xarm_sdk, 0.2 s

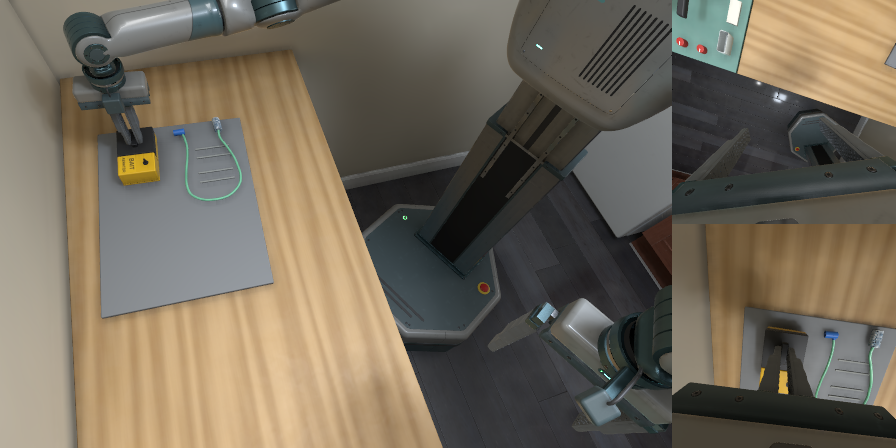R 642 -625 928, 2 -1 -100, -87 50 -2, 12. L 519 261 1167, 0 0 -100, 0 -100 0, 128. Base. Camera 820 86 1739, -40 -27 -88, -71 70 11
right.set_servo_cartesian([641.9, -625.2, 927.6, -179.0, 0.1, -120.0])
right.set_gripper_position(77)
left.set_servo_cartesian([519.1, 260.6, 1167.4, 179.8, 0.1, 0.0])
left.set_gripper_position(850)
base.move(0.0, 0.0, 0.0)

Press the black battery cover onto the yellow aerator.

right.set_servo_cartesian([641.8, -625.8, 939.1, -179.1, 0.0, -120.0])
right.set_gripper_position(175)
left.set_servo_cartesian([521.6, 258.4, 1167.3, 179.9, 0.2, 0.0])
base.move(0.1, 0.1, 0.0)
